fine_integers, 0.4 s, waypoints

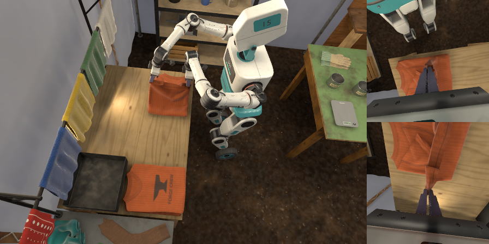R 612 -68 1014, 25 -6 -97, 23 97 0, 7. L 381 -10 1012, 0 0 -100, 23 97 0, 3. Base. Camera 616 901 2304, -11 -44 -89, -99 14 6
61219,-6763,101434,3342,28620,-469,658,38097,-1043,101171,-3675,-31171,-10,272,0,0,0

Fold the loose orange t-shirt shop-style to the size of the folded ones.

61464,-4107,101424,2789,28659,-285,717,38144,651,101173,-2941,-31274,24,0,0,0,-308
